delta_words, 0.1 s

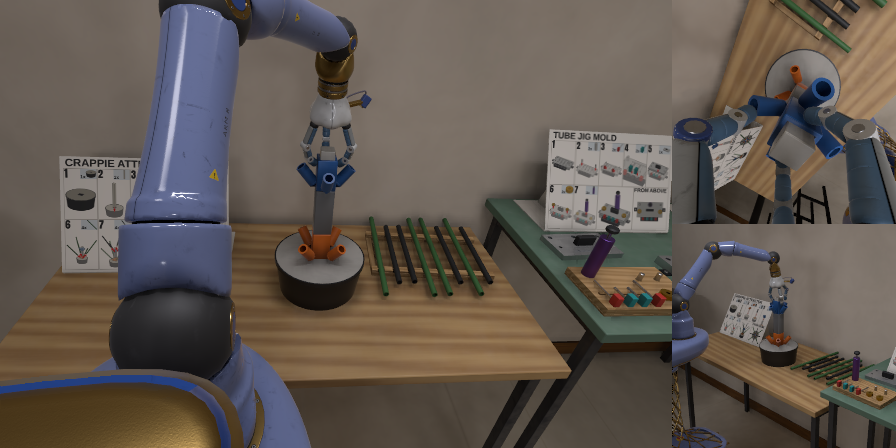R 7 336 814, -1 98 19, 9 19 -98, 55, tips 0 -41 146, 29 15 147, -29 15 147. Base. Camera 704, 5 53 84, 100 -8 0

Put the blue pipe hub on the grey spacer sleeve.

R right 0 open 8t500497500i504502500m497502500 B500500500
